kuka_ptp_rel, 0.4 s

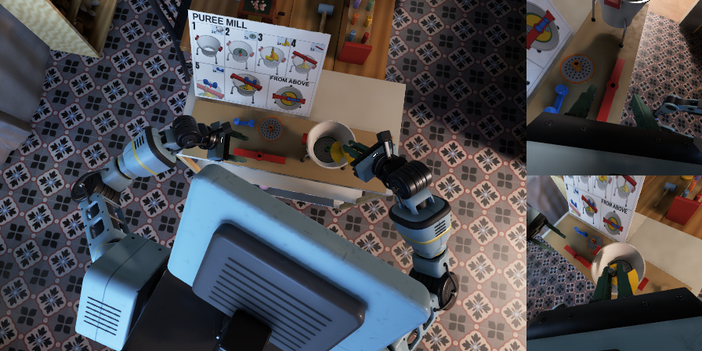R joints 80 35 -41 105 -108 75 -8, 575 -109 226, 37 61 -70, 86 -51 0, 11. L joints 55 52 -37 112 -96 63 -36, 486 187 95, 22 -67 -71, -95 -31 -1, 62. Torso joints 422. Base. Camera 265 27 1073, 17 7 -98, 38 -93 0

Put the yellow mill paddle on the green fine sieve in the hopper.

R: PTP_REL {A1 0.51, A2 -1.66, A3 -0.93, A4 -1.48, A5 -1.11, A6 -0.36, A7 0.06}
R: GRIP(0.0)
L: PTP_REL {A1 -0.03, A2 0.01, A3 0.04, A4 -0.12, A5 0.11, A6 -0.01, A7 -0.16}
